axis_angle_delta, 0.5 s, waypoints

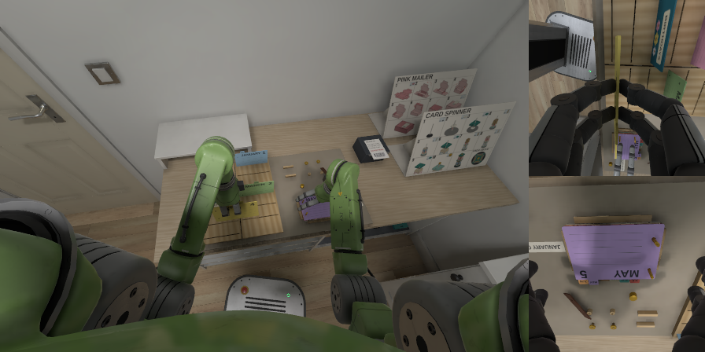R 458 -182 98, 11 1 -99, -26 97 -2, 126, tips 18 -91 136, 18 91 136, -18 91 136, -18 -91 136. L 346 135 229, -6 -2 -100, 97 25 -6, 0, tips 18 6 145, 18 -6 145, -18 -6 145, -18 6 145. Base. Camera 98 7 853, 51 5 -86, 10 -99 0

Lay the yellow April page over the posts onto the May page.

right position: -1.2 2.4 5.1; rotation: 0.12 -0.99 0.04 23.7; thumb: 0.0 0.0 0.0; index: 0.0 0.0 0.1; middle: 0.0 0.0 0.0; ring: 0.0 0.0 0.0
left position: 13.6 -13.0 0.3; rotation: -0.51 0.85 -0.12 20.7; thumb: 0.0 -2.0 -1.1; index: 0.0 3.0 -1.9; middle: 0.0 3.0 -1.9; ring: 0.0 -3.0 -1.9
base: 0.0 0.0 0.0
